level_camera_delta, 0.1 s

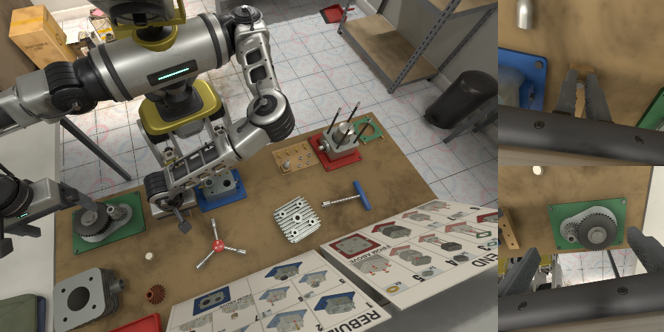R -409 511 132, 0 100 0, -88 0 -47, 110. L -201 697 196, 0 100 0, -94 0 -34, 12. Base. Camera 736, 0 89 45, 100 1 0

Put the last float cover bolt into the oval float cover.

L500500500500500500493 B500500500
